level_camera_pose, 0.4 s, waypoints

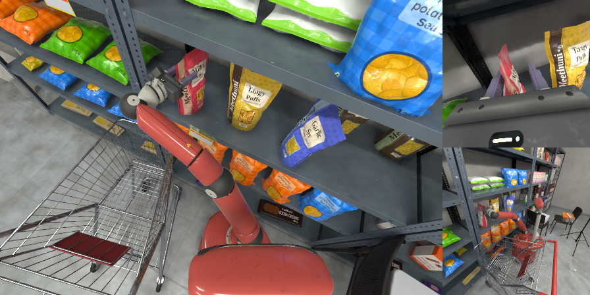R -64 510 569, 64 3 77, 77 0 -64, 50. Camera 1594, 9 87 48, 99 -10 0
R484627392564503577577500436050

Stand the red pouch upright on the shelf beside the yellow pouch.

R484627392564503577577500436058
